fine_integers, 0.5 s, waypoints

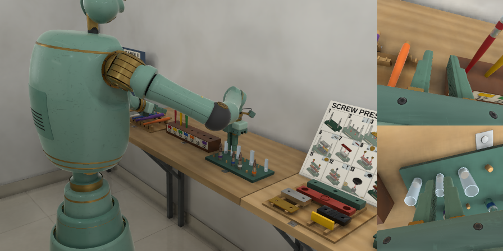R 515 -275 48, 0 0 -100, 1 -100 0, 12. L 471 164 106, 93 1 -37, 1 -100 0, 22. Base. Camera -523 -1304 647, 58 74 -33, 79 -62 1
51492,-27481,4848,31410,143,53,1150,47122,16371,10582,-25962,-79,-17578,2176,0,0,0

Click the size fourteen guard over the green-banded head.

51492,-27481,7348,31425,236,29,0,47082,16426,10548,-25982,-76,-17551,2176,-18,-3,-8
